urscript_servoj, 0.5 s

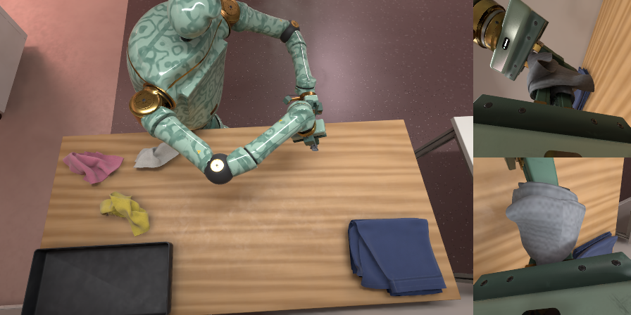R joints 100 17 -81 85 -134 94 -81, 602 -10 219, 37 22 -90, 78 46 43, 16. L joints 65 41 -68 104 157 -1 173, 584 18 241, 52 -85 6, 11 -1 -99, 8. Torso joints 280. Base. Camera 559 -502 1108, -18 31 -93, 87 49 0
servoj([1.7440, 0.3011, -1.4167, 1.4800, -2.3439, 1.6374, -1.4095]) # right
rq_move(219) # right
servoj([1.1386, 0.7078, -1.1942, 1.8099, 2.7398, -0.0239, 3.0262]) # left
rq_move(236) # left
set_torso([0.280])
set_base([0.000, 0.000, 0.0000])

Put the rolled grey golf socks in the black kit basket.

servoj([1.7471, 0.2976, -1.4164, 1.4759, -2.3420, 1.6399, -1.4111]) # right
rq_move(234) # right
servoj([1.1181, 0.7434, -1.1819, 1.8412, 2.7460, -0.0344, 3.0291]) # left
rq_move(232) # left
set_base([0.000, 0.000, 0.0004])
